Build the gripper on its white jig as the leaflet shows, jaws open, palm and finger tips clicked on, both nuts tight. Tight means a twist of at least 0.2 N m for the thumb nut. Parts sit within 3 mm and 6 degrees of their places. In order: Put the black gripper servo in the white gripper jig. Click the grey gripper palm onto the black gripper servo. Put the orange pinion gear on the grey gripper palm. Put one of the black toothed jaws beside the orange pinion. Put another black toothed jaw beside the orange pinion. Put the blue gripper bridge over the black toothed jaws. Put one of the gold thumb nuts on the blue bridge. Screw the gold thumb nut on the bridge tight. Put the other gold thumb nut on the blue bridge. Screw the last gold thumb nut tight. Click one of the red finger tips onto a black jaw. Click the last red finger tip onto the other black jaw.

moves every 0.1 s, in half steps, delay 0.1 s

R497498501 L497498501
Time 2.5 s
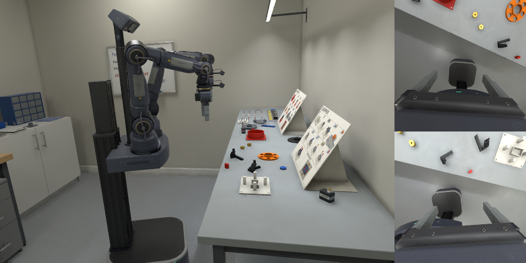C514 R507567577500600500510500401110e436486551 L515556656500600500511500401110e445487690

B501498496
B503493487
B506486475
L500500496 B509479462
B512473450
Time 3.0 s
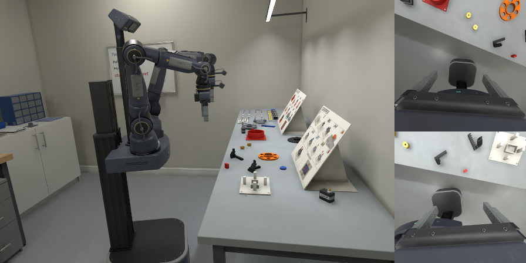C514 R506567568500600500505500400110e435486547 L518556647500600500505500400110e449487686

B514468441
B515463432
B516459425
B517457422
B517457423
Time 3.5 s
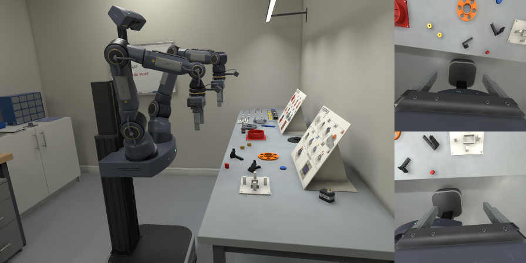C514 R498567528500600500482500402110e425486526 L528556601500600500482500402110e470487658

B516457423
B516459425
B515462430
B513468441
B511473450
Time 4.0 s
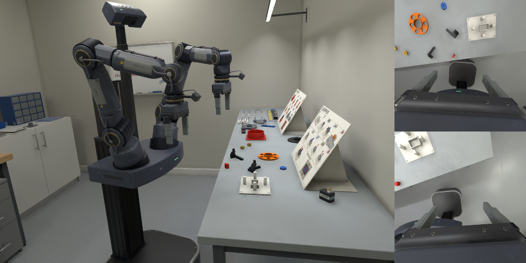C514 R478567486500600500456500410110e406486504 L526556549500600500456500410110e485487619

B509479461
B507485473
B504492486
B503497493
B507497487
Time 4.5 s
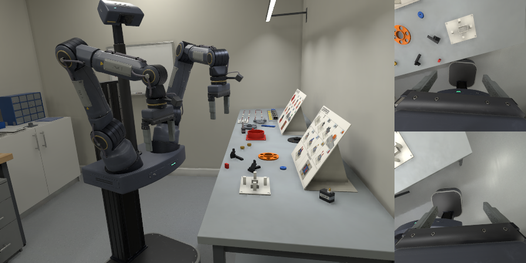C514 R467567471500600501447500415110e395486495 L522556529500600500447500415110e488487600

B514494474
B520491461
B526487450
B530485441
B534482432
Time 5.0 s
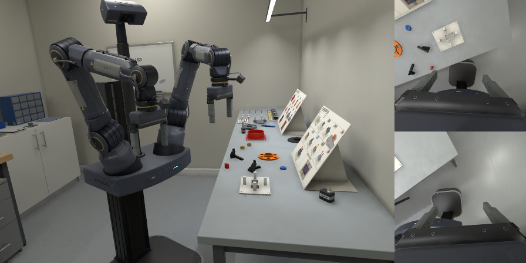C514 R459567458500600500436500423110e392486490 L521556507500600500437500423110e496487584

B537481426
B539479423
B540479422
B540479423
B539480423
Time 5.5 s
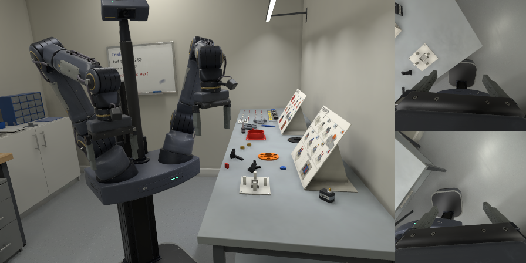C514 R436567431500600500418500443110e381486481 L509556462500600500418500443110e506487544

B535481430
B532483436
B528486446
B523489456
B515492470
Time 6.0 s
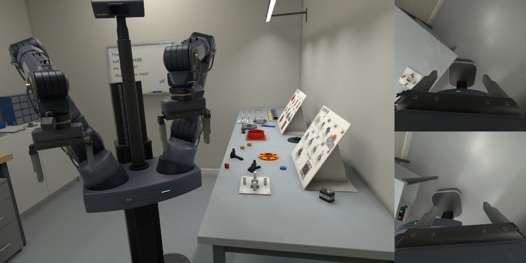C514 R411567413500600500407500464110e369486476 L490556427500600500407500464110e505487506

B509496482
hold
hold
hold
hold
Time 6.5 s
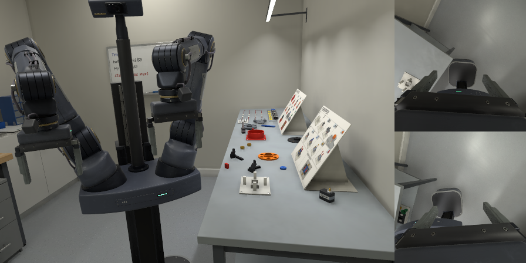C514 R407567411500600500405500468110e366486475 L485556421500600500405500468110e504487497

L525510513502500501460
L554520526505498503460
L583530539510496503460
L599536545512496504500
L609540550512496504500
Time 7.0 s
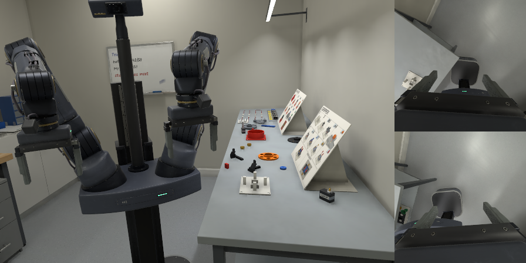C514 R407567411500600500405500468110e366486474 L498561426498600505406500466106e507487499

L611540551512496504460
L609540550513496505461
L611540551513496505500
L611542551513496505500
L611540551512496504500
